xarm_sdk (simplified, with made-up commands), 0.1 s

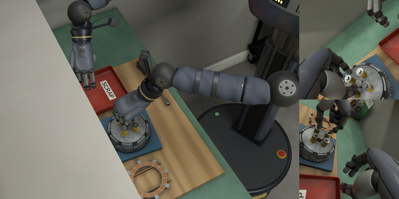R 545 -407 158, 7 7 -99, 74 66 10, 20, tips 15 29 125, 24 64 126, 6 64 126, -10 40 66, -21 39 59. L 564 -238 137, -4 -8 -100, -87 50 0, 12, tips 15 -27 124, 15 -66 125, 6 -43 74, -10 -40 66, -21 -39 59. Base. Camera 999 203 1117, -44 -36 -82, -63 78 0
right.set_servo_cartesian([545.1, -406.7, 158.2, 174.2, -0.1, 131.9])
right.set_gripper_position(173)
right.move_thumb(15.1, 29.3, 124.7)
right.move_index(23.5, 64.1, 125.6)
right.move_middle(6.0, 63.5, 125.6)
right.move_ring(-9.6, 40.2, 65.9)
right.move_little(-21.0, 38.8, 59.3)
left.set_servo_cartesian([563.6, -238.5, 136.7, -179.8, -5.1, -120.0])
left.set_gripper_position(108)
left.move_thumb(14.6, -27.4, 124.0)
left.move_index(15.0, -65.6, 124.9)
left.move_middle(6.3, -43.5, 74.1)
left.move_ring(-9.8, -40.3, 66.1)
left.move_little(-20.7, -39.1, 59.3)
base.move(0.0, 0.0, 0.0)

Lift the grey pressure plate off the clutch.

right.set_servo_cartesian([545.0, -407.2, 158.1, 174.2, -0.1, 131.9])
right.set_gripper_position(171)
right.move_thumb(14.9, 29.8, 124.3)
right.move_index(23.5, 64.2, 125.6)
right.move_ring(-9.6, 40.3, 65.9)
right.move_little(-20.8, 39.2, 59.2)
left.set_servo_cartesian([565.6, -238.4, 123.0, -179.8, -5.1, -120.9])
left.move_thumb(14.4, -27.1, 124.0)
left.move_index(14.8, -66.1, 125.0)
left.move_middle(6.1, -43.4, 73.8)
left.move_ring(-9.9, -40.4, 66.3)
left.move_little(-20.9, -38.8, 59.5)
base.move(0.2, -0.1, 0.0)
